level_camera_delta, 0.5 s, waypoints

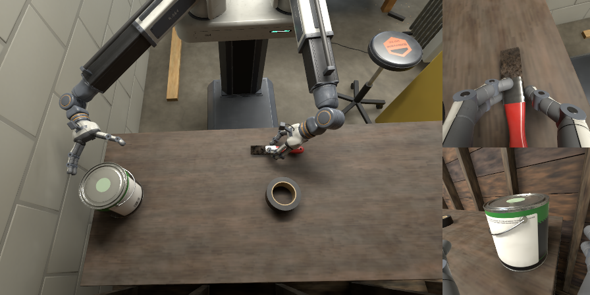R -452 762 320, 50 12 -85, -86 8 -50, 126, tips 0 -95 132, 12 94 134, -12 94 133. L 153 862 398, -60 80 -1, 19 15 97, 22, tips 0 20 145, 12 -12 144, -12 -27 147. Camera 885, -4 91 42, 100 5 0

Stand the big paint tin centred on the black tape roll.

R500500500t500500500i500500500m500500500 L500500500500500500518t500509500i500485502m500497499
